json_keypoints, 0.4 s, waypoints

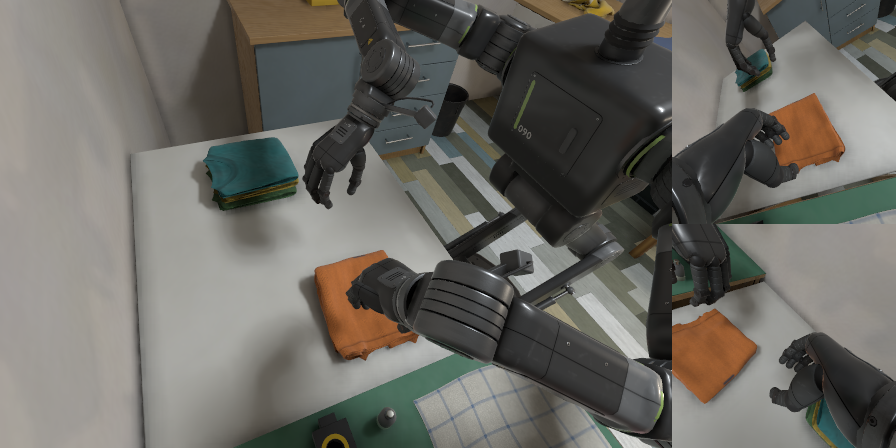R 507 -47 912, -2 8 -100, 97 24 0, 40, tips 15 19 124, 21 74 125, 4 75 126, -13 75 122, -27 77 109. L 515 180 889, -11 6 -99, -11 99 7, 40, tips 15 -19 124, 21 -74 125, 4 -74 125, -12 -75 121, -28 -77 109. Base. Camera 714 350 1364, -30 -57 -77, -92 38 7
{"right": {"points": [509.2, -56.7, 1032.1, 477.5, -54.1, 912.5, 535.9, -39.9, 912.4], "thumb": [14.8, 19.4, 124.2], "index": [20.8, 74.1, 125.2], "middle": [4.2, 74.7, 125.5], "ring": [-12.6, 75.1, 121.9], "little": [-27.1, 77.1, 109.2]}, "left": {"points": [527.6, 172.7, 1007.8, 511.5, 209.5, 890.9, 518.2, 150.5, 886.5], "thumb": [15.2, -19.4, 124.3], "index": [21.5, -73.9, 125.3], "middle": [4.1, -74.1, 125.3], "ring": [-12.5, -74.6, 121.5], "little": [-28.1, -76.9, 109.4]}, "base": [0.0, 0.0, 0.000]}

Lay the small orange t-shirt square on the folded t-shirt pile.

{"right": {"points": [485.4, -57.2, 1027.8, 455.3, -31.6, 910.5, 514.3, -46.8, 907.8], "thumb": [14.8, 18.3, 124.2], "index": [20.8, 74.6, 125.2], "middle": [4.2, 74.8, 125.5], "ring": [-12.6, 75.2, 121.9], "little": [-27.1, 78.1, 109.2]}, "left": {"points": [579.4, 148.5, 1010.5, 554.9, 185.4, 894.9, 565.0, 125.1, 889.8], "thumb": [15.3, -18.8, 124.3], "index": [21.4, -74.4, 125.3], "middle": [4.1, -75.0, 125.3], "ring": [-12.5, -75.6, 121.5], "little": [-27.1, -77.9, 109.4]}, "base": [-0.1, -0.2, 0.000]}
